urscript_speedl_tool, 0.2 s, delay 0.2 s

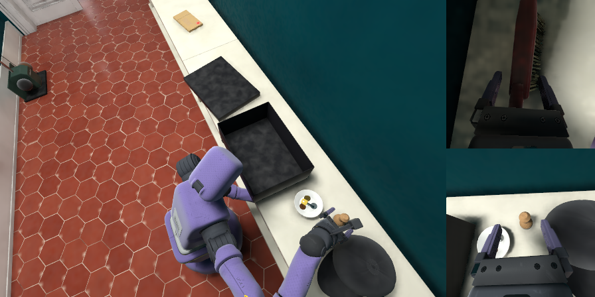R 291 773 111, 70 57 44, 52 3 -86, 68. L 185 1237 219, 60 74 -29, -76 42 -50, 63. Camera 1296, -10 88 45, 99 12 0

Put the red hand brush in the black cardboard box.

speedl(in_tool([0.000, 0.000, 0.000, 0.00, 0.00, 0.00]), a=5) # right
rq_move(0) # right
speedl(in_tool([-0.001, 0.000, 0.004, 0.01, -0.01, 0.01]), a=5) # left
rq_move(19) # left
